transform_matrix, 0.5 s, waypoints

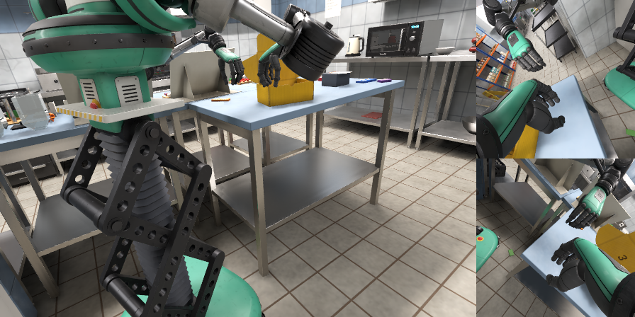R 479 -113 994, 1 -1 -100, 12 99 -1, 30, tips 15 24 125, 21 69 126, 4 69 125, -13 70 121, -28 72 109. L 502 101 996, 1 -1 -100, 12 99 -1, 30, tips 15 -24 124, 21 -69 126, 4 -69 125, -12 -69 121, -27 -72 109. Base. Camera -306 -619 1117, 68 61 -40, 63 -77 -9
right matrix: -0.993 0.121 0.012 0.479 0.121 0.993 -0.008 -0.113 -0.013 -0.007 -1.000 0.994; gripper: 0.030; thumb: 0.015 0.024 0.125; index: 0.021 0.069 0.126; middle: 0.004 0.069 0.125; ring: -0.013 0.070 0.121; little: -0.028 0.072 0.109
left matrix: -0.993 0.115 0.007 0.502 0.115 0.993 -0.008 0.101 -0.008 -0.007 -1.000 0.996; gripper: 0.030; thumb: 0.015 -0.024 0.124; index: 0.021 -0.069 0.126; middle: 0.004 -0.069 0.125; ring: -0.012 -0.069 0.121; little: -0.027 -0.072 0.109
base: 0.000 0.000 0.000

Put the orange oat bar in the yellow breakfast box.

right matrix: -0.993 0.120 0.013 0.479 0.119 0.993 -0.010 -0.113 -0.014 -0.008 -1.000 0.994; ring: -0.013 0.069 0.121
left matrix: -0.993 0.115 0.007 0.502 0.115 0.993 -0.008 0.100 -0.008 -0.007 -1.000 0.996; index: 0.021 -0.070 0.126; middle: 0.004 -0.069 0.126; little: -0.027 -0.073 0.109
base: -0.021 0.069 -0.106
